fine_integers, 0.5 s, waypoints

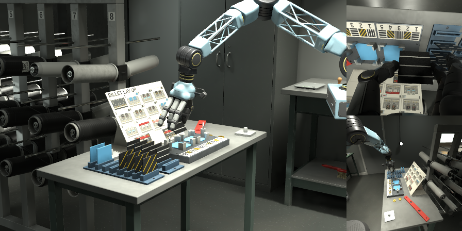R 785 71 1013, 14 -7 -99, 38 92 -1, 79, tips 0 -24 175, 30 107 170, 0 77 180, -30 107 170. Base. Camera 392 2115 1509, 20 -95 -22, -98 -20 0
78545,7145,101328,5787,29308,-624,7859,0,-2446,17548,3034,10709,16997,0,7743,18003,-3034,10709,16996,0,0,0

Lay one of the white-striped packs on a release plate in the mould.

79352,-1536,98794,6472,32802,592,6393,0,-1260,17123,3034,10785,16950,0,5792,18357,-3034,10785,16950,0,0,-1
